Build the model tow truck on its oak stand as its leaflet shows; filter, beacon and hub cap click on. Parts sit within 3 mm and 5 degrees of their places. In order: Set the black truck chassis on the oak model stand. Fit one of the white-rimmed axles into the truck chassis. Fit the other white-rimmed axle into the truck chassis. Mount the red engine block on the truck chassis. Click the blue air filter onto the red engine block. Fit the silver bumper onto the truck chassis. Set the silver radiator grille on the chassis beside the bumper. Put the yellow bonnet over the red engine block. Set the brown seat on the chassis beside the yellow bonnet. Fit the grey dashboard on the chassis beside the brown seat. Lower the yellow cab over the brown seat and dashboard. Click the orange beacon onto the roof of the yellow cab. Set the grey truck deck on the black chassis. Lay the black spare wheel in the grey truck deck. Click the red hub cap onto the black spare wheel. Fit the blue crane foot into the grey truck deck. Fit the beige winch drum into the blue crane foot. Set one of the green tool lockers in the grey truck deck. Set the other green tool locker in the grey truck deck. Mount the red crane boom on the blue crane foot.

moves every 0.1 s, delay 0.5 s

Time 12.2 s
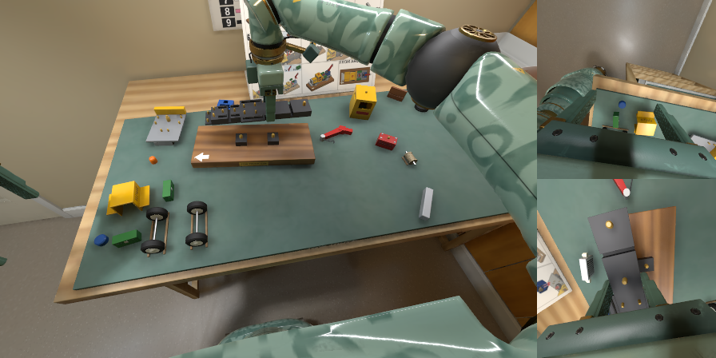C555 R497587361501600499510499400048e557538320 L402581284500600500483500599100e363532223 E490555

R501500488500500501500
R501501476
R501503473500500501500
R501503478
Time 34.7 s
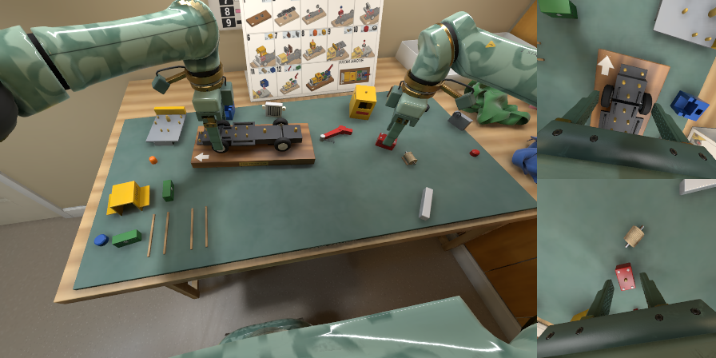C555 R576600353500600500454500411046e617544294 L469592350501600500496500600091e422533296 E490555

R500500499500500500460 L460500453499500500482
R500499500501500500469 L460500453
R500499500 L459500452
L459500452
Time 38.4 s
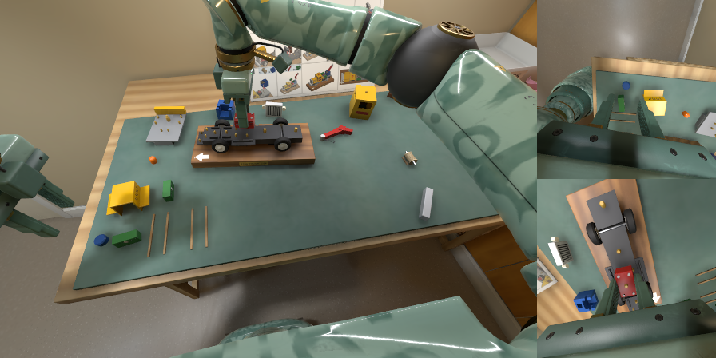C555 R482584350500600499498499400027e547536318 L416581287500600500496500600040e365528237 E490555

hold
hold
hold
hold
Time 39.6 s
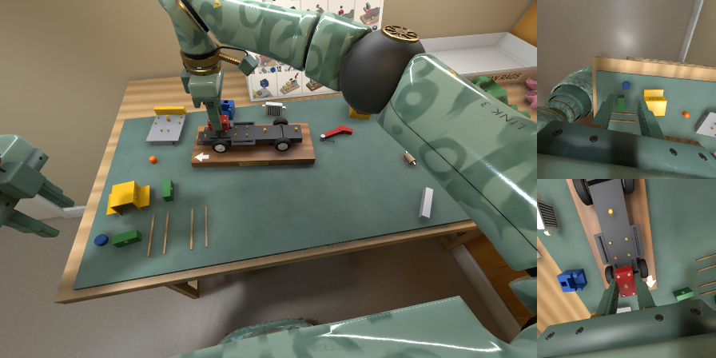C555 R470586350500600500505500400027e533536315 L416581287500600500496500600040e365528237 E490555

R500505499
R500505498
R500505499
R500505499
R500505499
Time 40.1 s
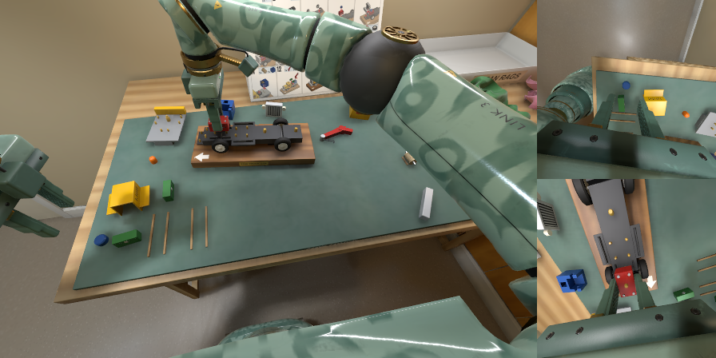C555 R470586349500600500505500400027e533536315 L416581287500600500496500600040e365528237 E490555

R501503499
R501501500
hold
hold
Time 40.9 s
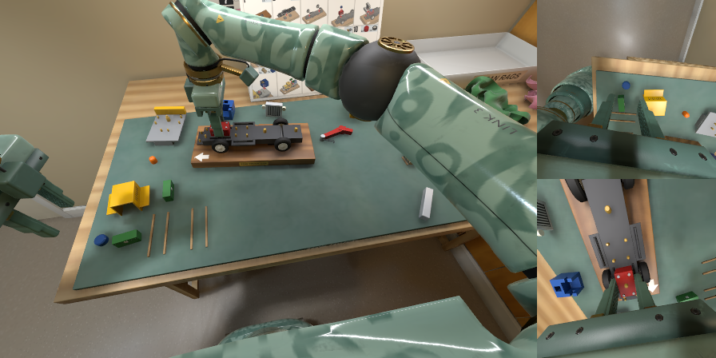C555 R470590349500600500505500400027e534539315 L416581287500600500496500600040e365528237 E490555

hold
R500499499
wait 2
R500499499500500501514
R500499499500500501508
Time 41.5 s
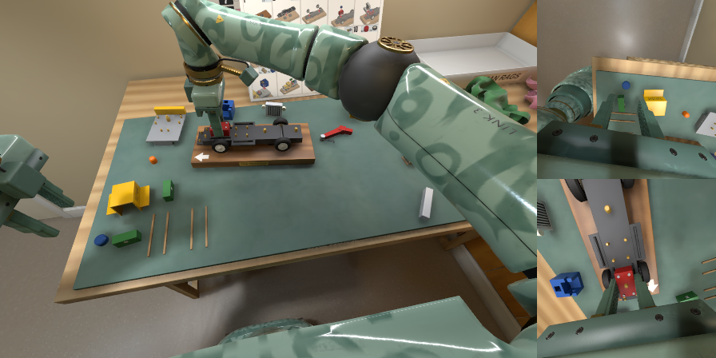C555 R470590349500600500505500400027e534539315 L416581287500600500496500600040e365528237 E490555

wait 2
R500492500 L500506500
R501478500 L500516500
R512468495500493500500 L501527499
R530468488500481500500 L501537499
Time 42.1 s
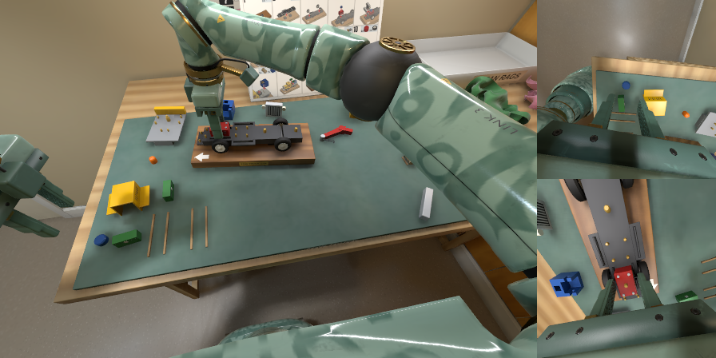C555 R470590349499600500505500400035e534539315 L416581287500600500496500600040e365528237 E490555

R547476483499470500540 L501538499
R557488480499464500540 L501528500
R560497478500462499540 L500516500
R561500477500461499533
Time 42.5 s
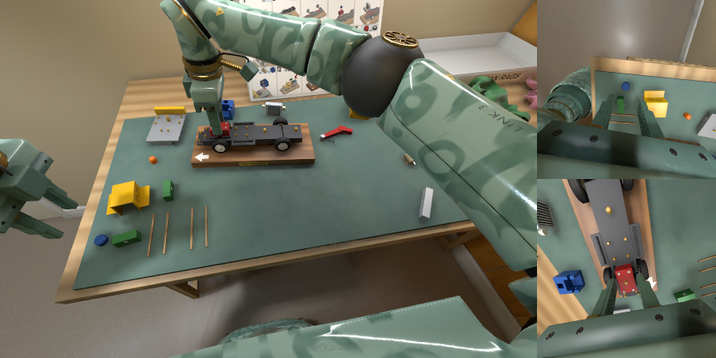C555 R470586349499600500505500400035e534537315 L416585287500600500496500600040e365529237 E490555

R561500477499460499500 L500501499500500500500
R562499477499460499500
R562500477499461499500
R561500477499461499500
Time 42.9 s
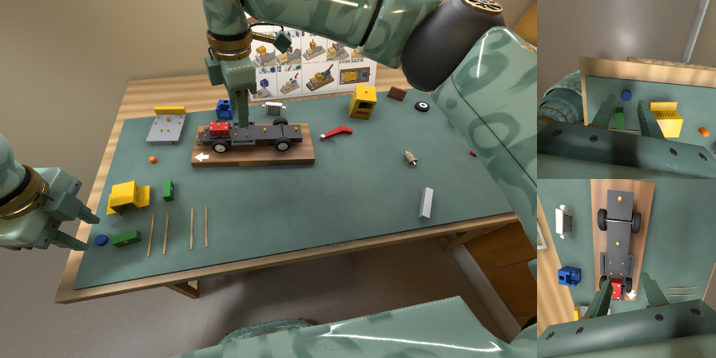C555 R487576343499600500542501409066e556530319 L417599287500600499496501600040e365535238 E490555

R561500476499461499500
R561500477499461499500
R562501477499461499500
R562502477500461500500
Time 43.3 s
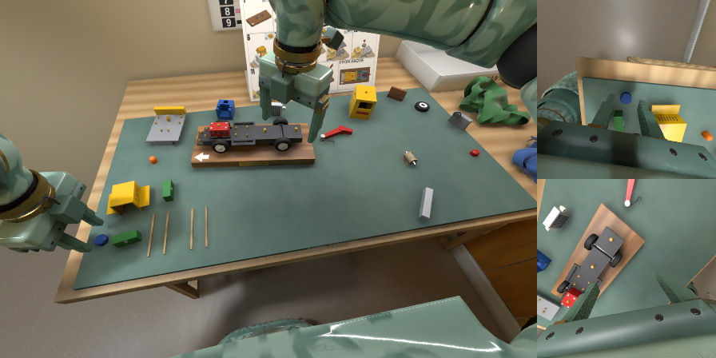C555 R513576334499600501585501447099e583528316 L416601287500600499496501600040e365535238 E490555

R561504476500461500500
R561507477499461499500
R560512477499461498500
R559518478500463499500
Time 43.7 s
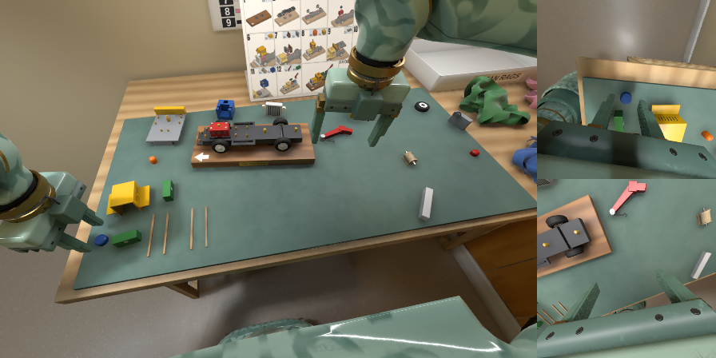C555 R538576325499600500600501501099e608526303 L416601287500600499496501600040e365535238 E490555

R548528481500470499500
R532540487500480499500
R517543493499489499500
R507535497
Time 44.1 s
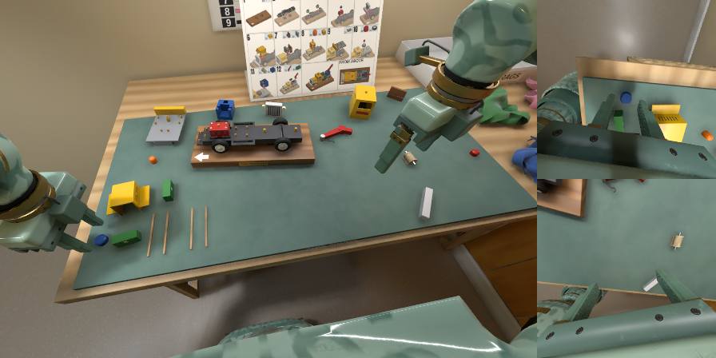C555 R564578315499600500583501555099e627530280 L416601287500600499496501600040e365535238 E490555

R502521499500499499500
R501509500
hold
hold
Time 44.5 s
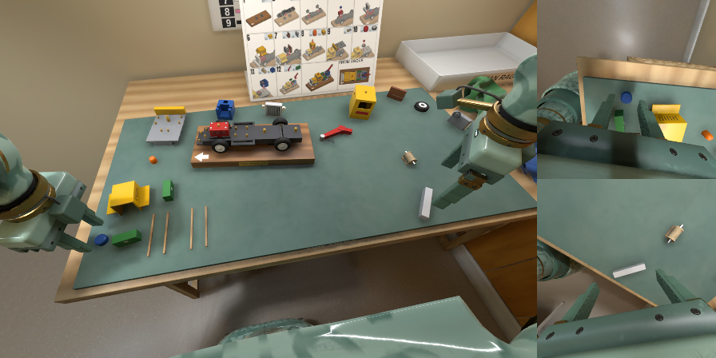C555 R583590308499600500552500585099e636537259 L416601287500600499496501600040e365535238 E490555

hold
hold
hold
hold
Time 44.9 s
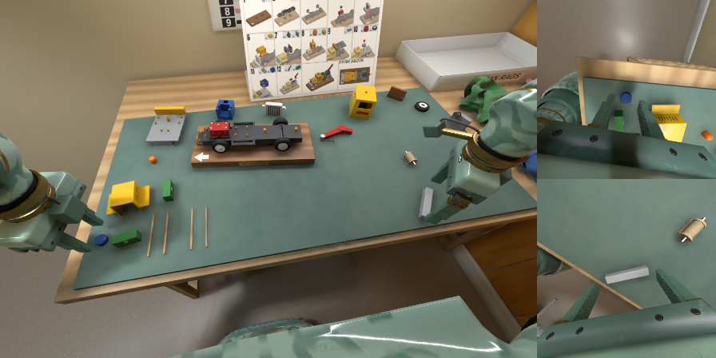C555 R585600308500600499549501587099e636538257 L416601287500600499496501600040e365535238 E490555

hold
R499500500 L502507499
L503514499
R500500500 L501514500
L500510500
L500505499
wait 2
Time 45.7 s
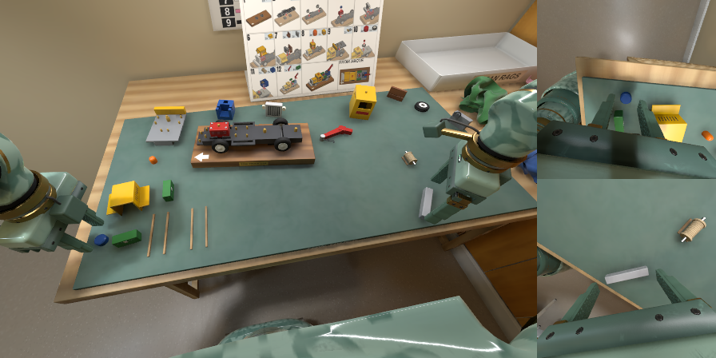C555 R585600308500600500549500587099e636538258 L417602287500600499496501600040e365536239 E490555

L500499500500500500460
hold
hold
hold
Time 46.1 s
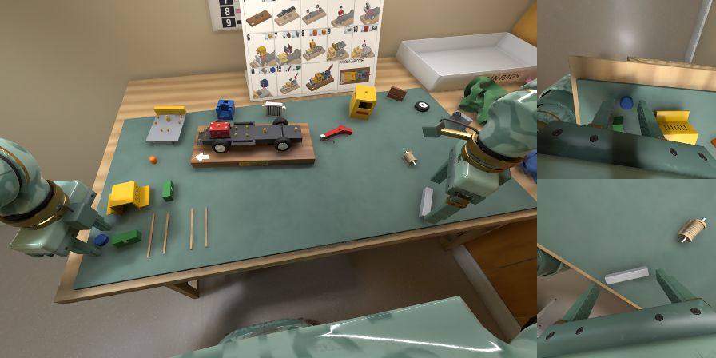C555 R585600308500600499549501587099e636538258 L417607287500600499496501600040e365537239 E490555

hold
hold
L502486502
L506471506e502486507
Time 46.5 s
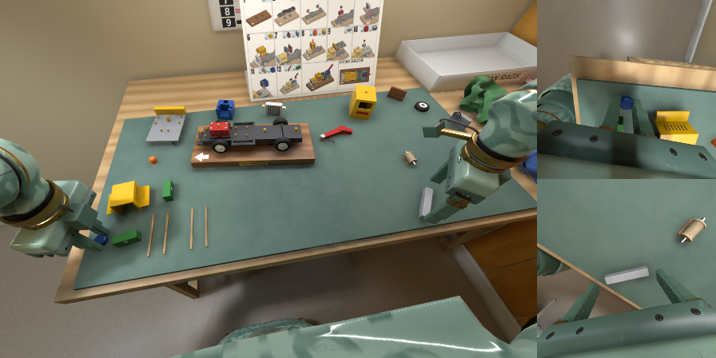C555 R585600308500600499549501587099e636538258 L417607287500600499496501600021e365537239 E490555

L515461516e507478521
L524459528
L533466539
L538476544
L540484547
L541490547
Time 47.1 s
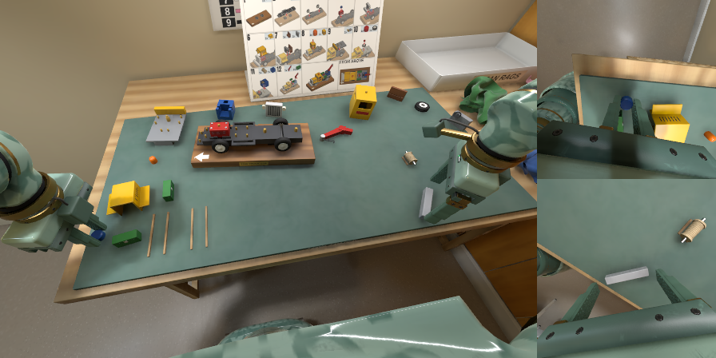C555 R585600308500600499549501587099e637538258 L418601288500600500496500600021e365535241 E490555

L542495548
L542498549
L542500549
L541500548
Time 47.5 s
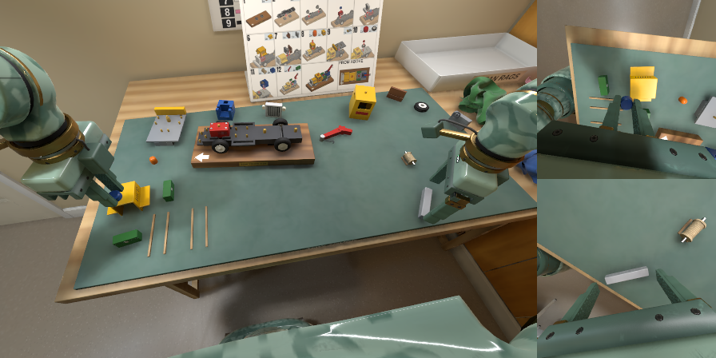C555 R585601308500600499549501587099e636538258 L431587304499600499496501600021e374525260 E490555

L539500546
L535501542
L527501532
L519501522
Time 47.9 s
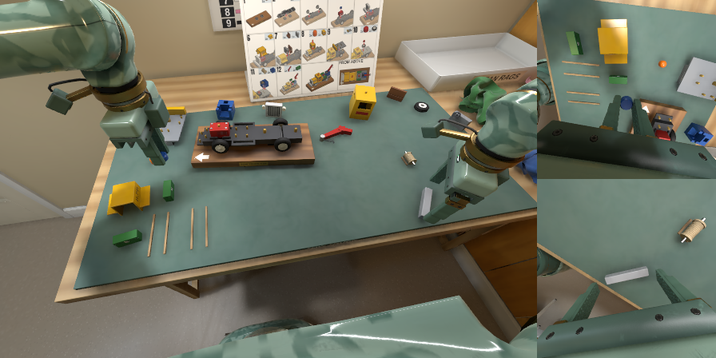C555 R585601308500600499549500587099e636538258 L448584324499600498496502600021e393523280 E490555

L509500512
hold
hold
hold
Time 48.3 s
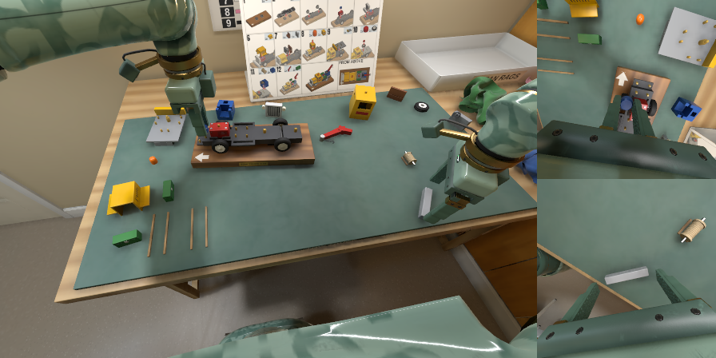C555 R585601308500600499549501587099e636538258 L465584344500600498496502600021e415525293 E490555

hold
hold
L499501500
L499503500500500499500
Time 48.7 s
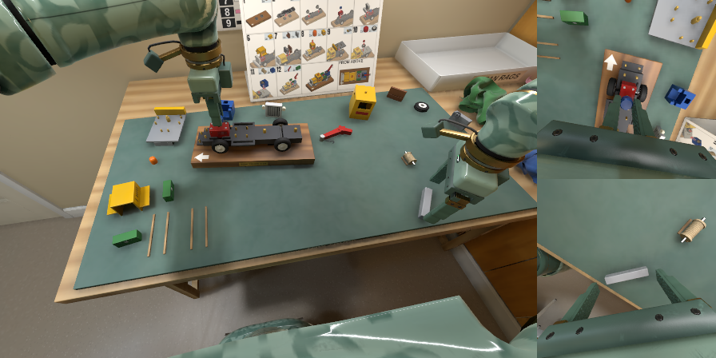C555 R585601308500600499549501587099e636538258 L470584350500600500496500600021e423526296 E490555

L500504500501500499500
L500504499
L500504499
L500504499
L500504500
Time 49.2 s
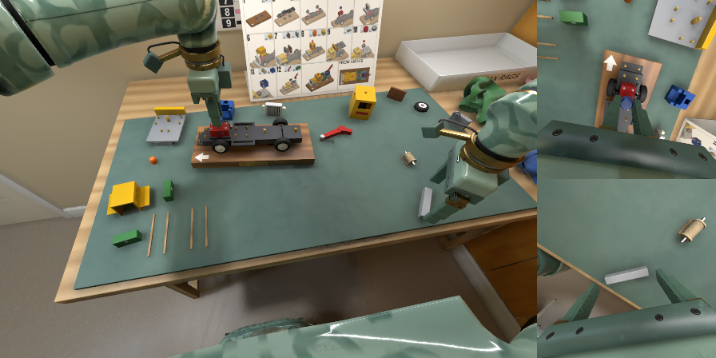C555 R585601308500600499549501587099e636538258 L470584350500600500496500600021e423527295 E490555

L500504500
L500503499
hold
hold
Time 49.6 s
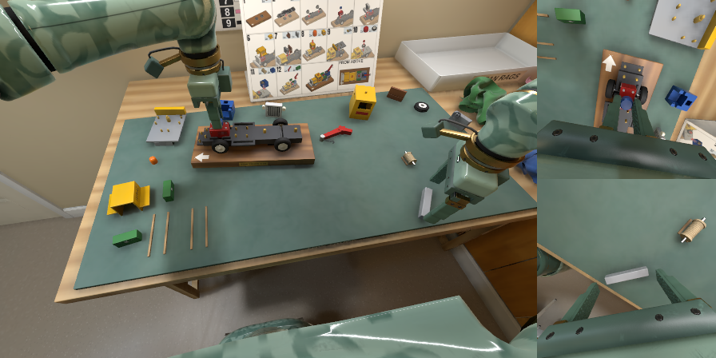C555 R585601308500600499549501587099e636538258 L470586350500600500496500600021e422528295 E490555

L500500500
hold
hold
hold
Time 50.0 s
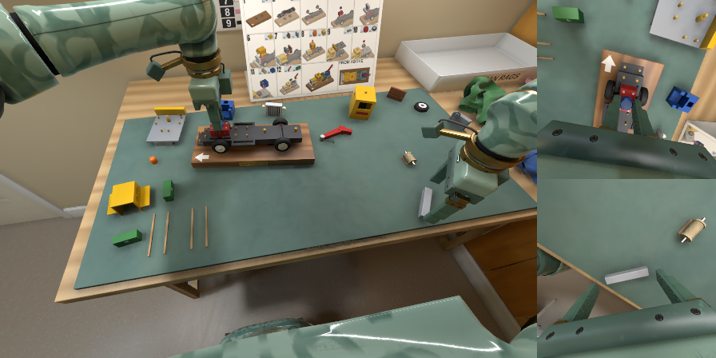C555 R585601308500600500549501587099e636538258 L470588350500600500496500600021e422529296 E490555

L500500500500500499515
L500500500500500499510
L500500500500500500500
hold
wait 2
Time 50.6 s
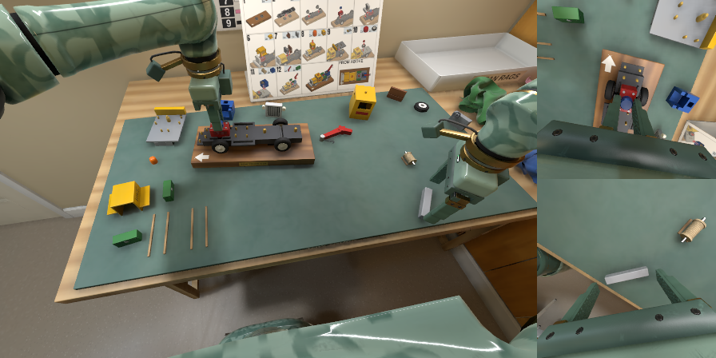C555 R585601308500600499549501587099e636538258 L470588350500600500496500600021e422529296 E490555

hold
hold
R500501500 L499495499
R499508500 L497483498500502500500
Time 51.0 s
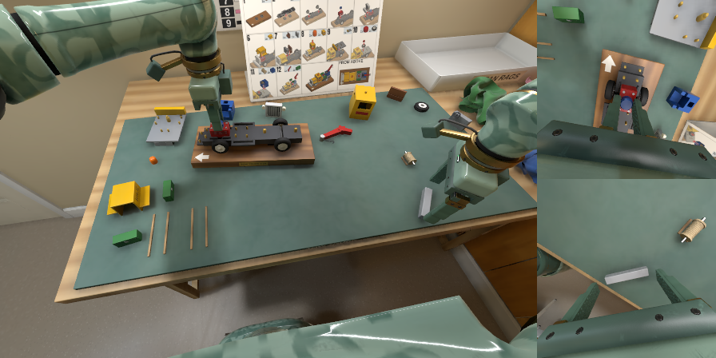C555 R585601308500600499549501587099e636538258 L470588350500600500496500600021e422529296 E490555

R499514500 L490474493500508500500
R500513500 L472479481500521500500
R500509499 L454488470500533500531e446496479
R499504499 L445495465500539500500
L445498463500541500500
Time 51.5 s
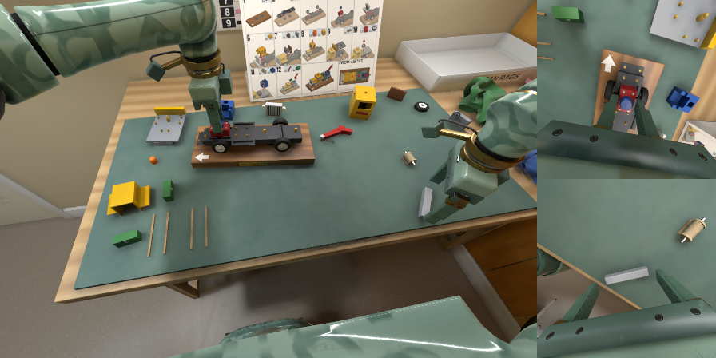C555 R585601308500600499549501587099e636538258 L469587350501600500496500600031e422529295 E490555

L445500463500541501500
R500499500500499500460 L445500463500541501500
R500499500500499500460 L445500464499541501500
R500500500501500500460 L446500464499540501500
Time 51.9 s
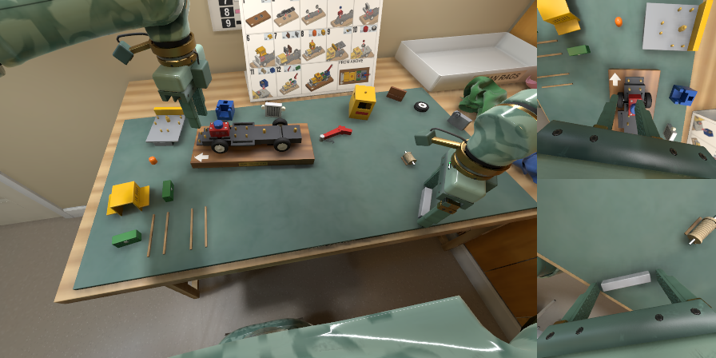C555 R585606308500600499549501587099e636539259 L458579343501600500524499597036e408525290 E490555

R500500499500501500490 L449501466499538501500
R500500499500500500490 L455502471499533501500
R500500500500500499490 L469507480499523501500
L482510488499513501500
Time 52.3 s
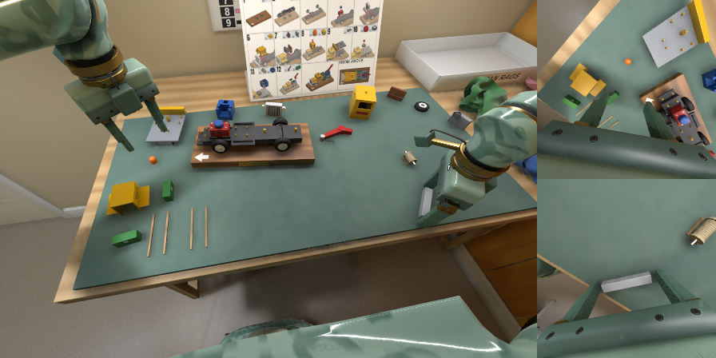C555 R585606308500600499548501588084e636539259 L436578328501600501575498567062e386530275 E490555

R501500500500500500500 L492507494
L498502498
L500500500500500500500
hold
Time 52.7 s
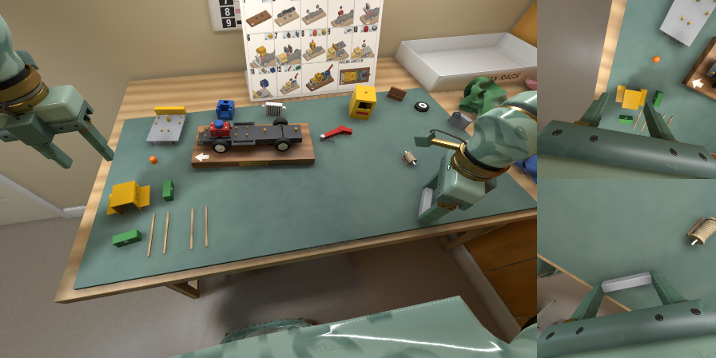C555 R585606308499600500548501588079e636539259 L415579314501600501598499518062e372535257 E490555

hold
R495486501
R488472503500499500500
R474464508500498500500 L500499499
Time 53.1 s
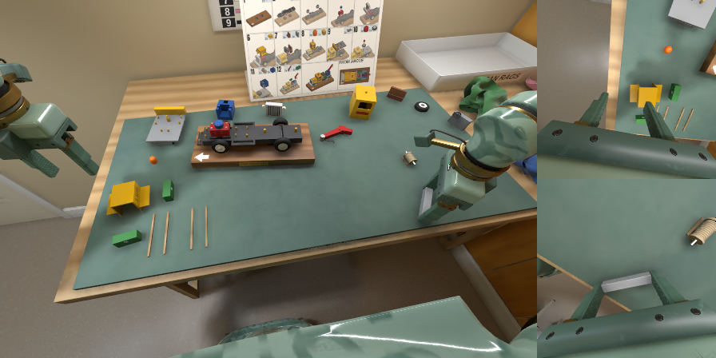C555 R585606308500600500548500588079e636539259 L410581310500600500600500507062e370538252 E490555

R460463513500497500500
R450467517500496500500e479482554
R445474518500495501500e470478557
R442480518500495501500e464481556
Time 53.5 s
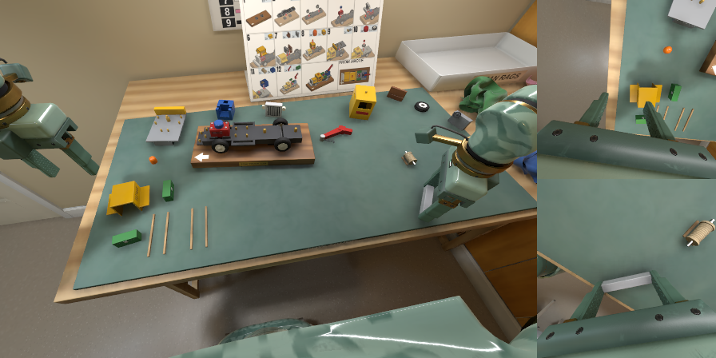C555 R583602309500600500548500588079e636538259 L410581311500600500600500506062e369538252 E490555

R440485518500495501500e458486554
R440488519500496501500e454488549
R440490519500496501500
R439492519501495501500
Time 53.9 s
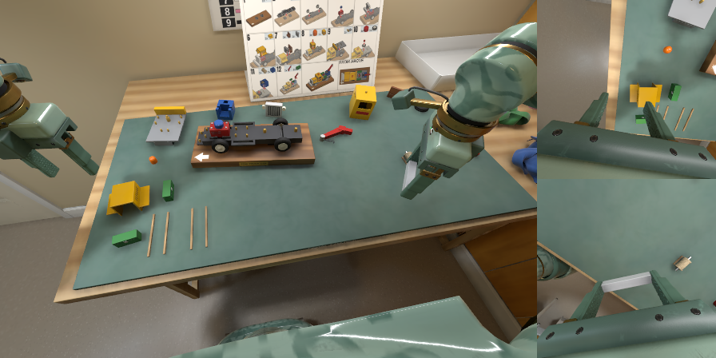C555 R566588314501600500544500590079e630533275 L410581310500600500600500506062e369537252 E490555

R439493519501495501500
R439495520501495501500
R439496520501495502500
R440497520501495502500
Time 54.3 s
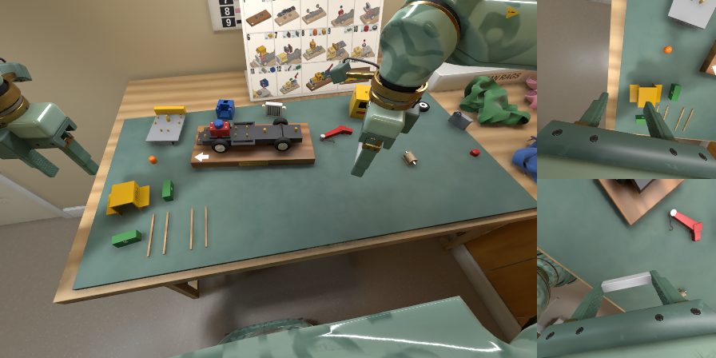C555 R541582322501600499538501593079e613526298 L410581310500600500600500506062e370538252 E490555

R440497520501495501500
R440498520501495501500
R440499520501495501500
R443500519501496501500
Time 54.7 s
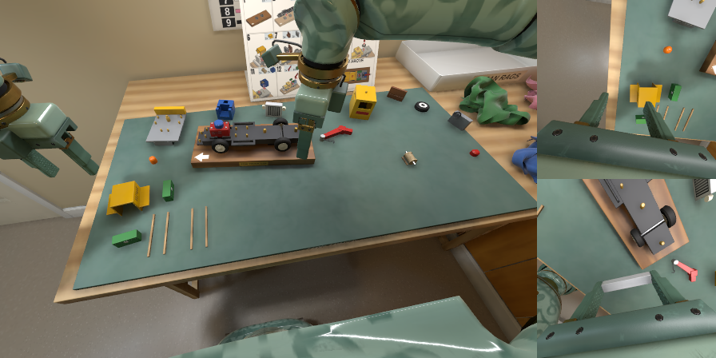C555 R516579330501600499531501595079e589523313 L410581310500600500600500506062e370537252 E490555

R449500517502496501500
R461499514502497501500
R473500510501498501500
R486500506
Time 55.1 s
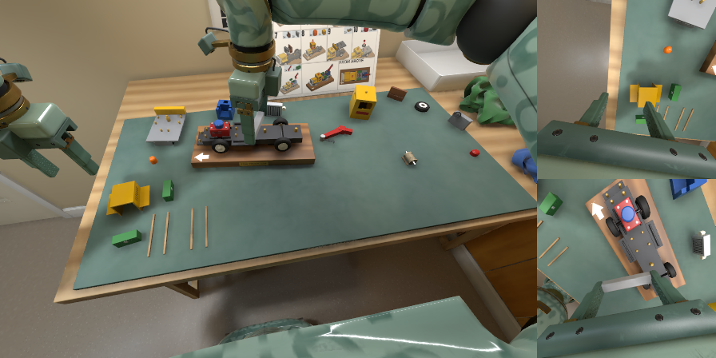C555 R490578338500600499524501597079e563522318 L410581310500600500600500506062e370538252 E490555

hold
hold
hold
hold
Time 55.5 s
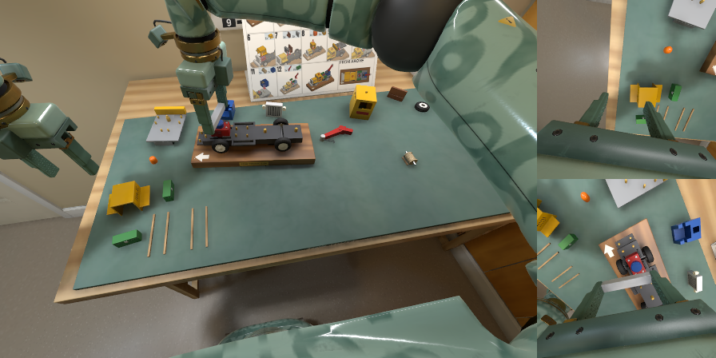C555 R470577344499600499519501598079e538522315 L410581310500600500600500506062e370538252 E490555

hold
B501497505
B506488519
B512475536
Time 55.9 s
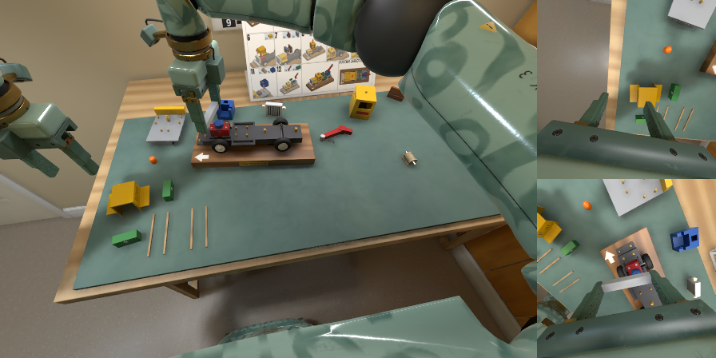C555 R468577345499600499518501598079e534523314 L410581310500600500600500506062e369538252 E490555

B516465550
B518461556
B517463554
B513471543
B508483526
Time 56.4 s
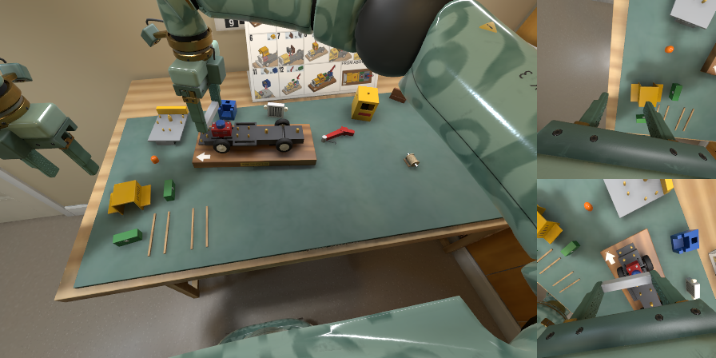C555 R468577345499600499518501598079e534523314 L410581311500600500600500506062e370538253 E490555

hold
hold
hold
hold
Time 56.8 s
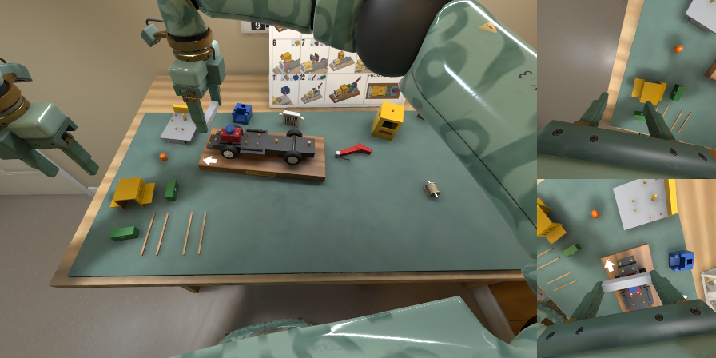C555 R468578345499600499518501598079e533523314 L410581310500600500600500507062e369538252 E490555

hold
hold
hold
R499513499
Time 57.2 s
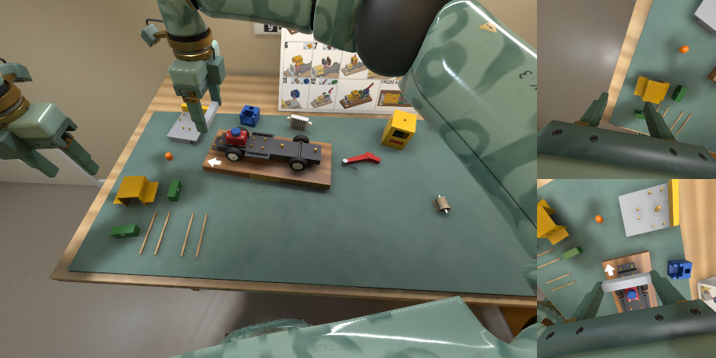C555 R468578345499600499518501598079e534523314 L410581310500600500600500506062e370538252 E490555

R497527499500499500500
R497531499
R499525499
R501514499501500500500
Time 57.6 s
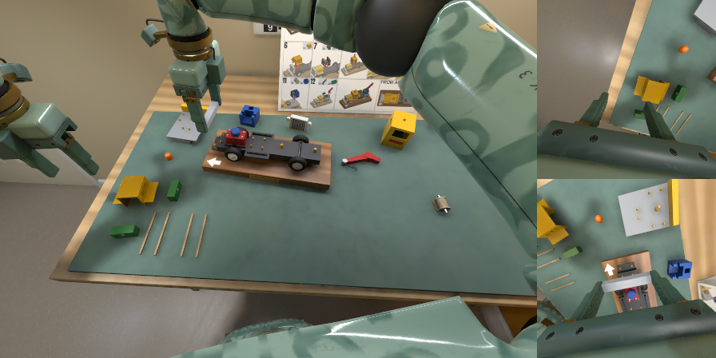C555 R468578345499600499518501598079e534523314 L410581310500600500600500506062e370538252 E490555

hold
hold
hold
hold
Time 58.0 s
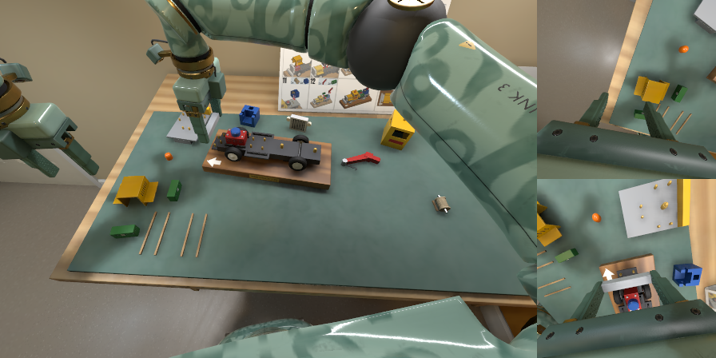C555 R467586345499600499518501598079e533528314 L410581310500600500600500506062e370538252 E490555

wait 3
R501501500
R502503500
R503504499500500499500
R503504499
R502504499
R502504500
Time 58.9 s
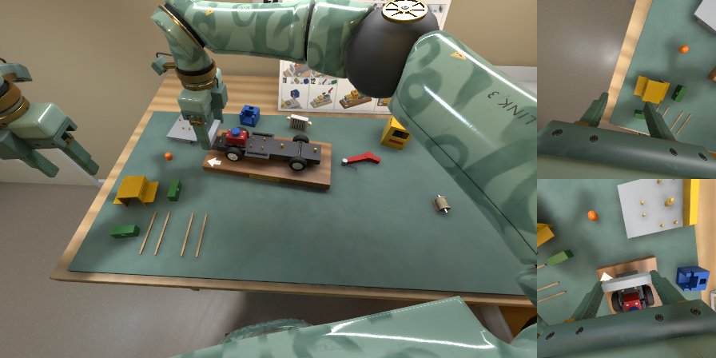C555 R467590345499600500518501598079e533530315 L410581310500600500600500506062e370538252 E490555

R501504499
R500505499
R500505499
R500505499
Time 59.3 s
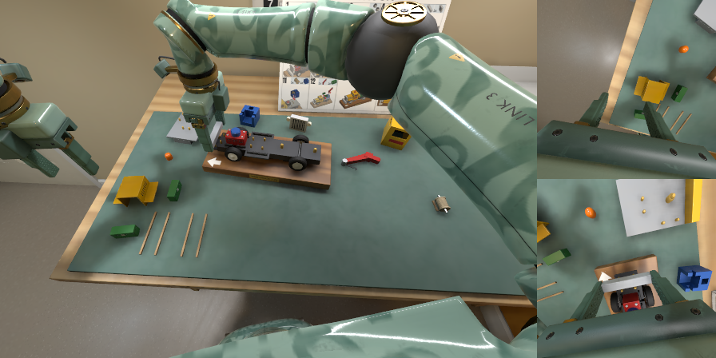C555 R468592345500600500518500598079e534531315 L410581310500600500600500506062e370538252 E490555

R501504500
hold
hold
R500499499
